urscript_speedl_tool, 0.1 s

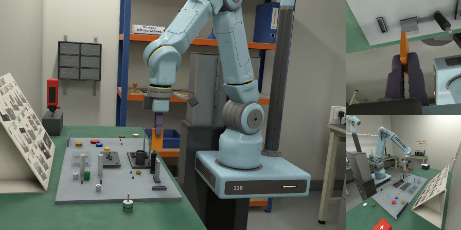R -26 222 995, 0 100 0, -22 0 98, 6. Base. Camera 383, 1 18 98, 100 -6 0

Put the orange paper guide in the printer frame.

speedl(in_tool([0.014, 0.249, -0.071, 0.00, 0.00, 0.00]), a=5)
rq_move(255)
set_base([0.000, 0.000, 0.00])
